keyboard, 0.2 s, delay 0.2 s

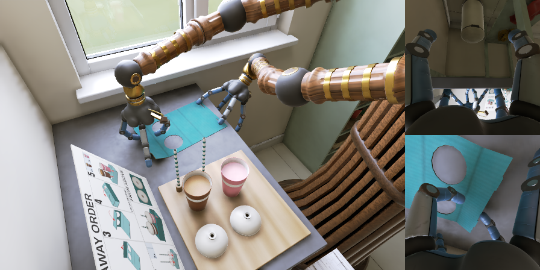R -201 707 639, 5 100 1, -98 5 -19, 54, tips 0 -35 164, 144 0 160, 1 38 166, -146 0 158. L 86 775 836, -57 71 -42, 82 50 -27, 195, tips 0 110 179, 110 0 179, 0 -110 178, -110 0 179. Base. Camera 1585, 1 74 68, 100 -1 0

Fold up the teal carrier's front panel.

R> d4 r4 w3 j2 x14 thumb 0 0 1 L> x10 middle -1 0 1
